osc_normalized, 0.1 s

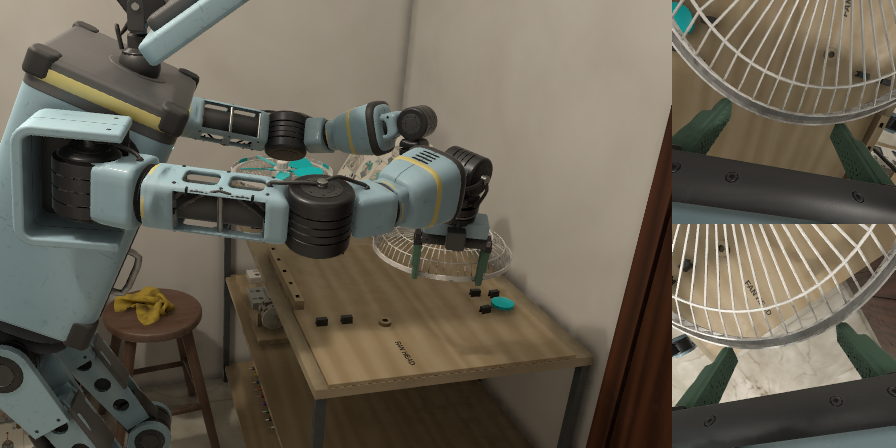R 644 -136 211, 2 14 -99, 98 -21 -1, 104. L 644 138 211, 3 -13 -99, -98 -21 0, 104. Base. Camera 262 -1235 754, 14 92 -37, 99 -13 7

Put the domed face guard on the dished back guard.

[-0.001, 0.003, 0.012, 0.000, 0.000, 0.000, -0.90, 0.000, -0.001, 0.009, 0.000, 0.000, 0.000, -0.88, 0.000, 0.000, 0.000]
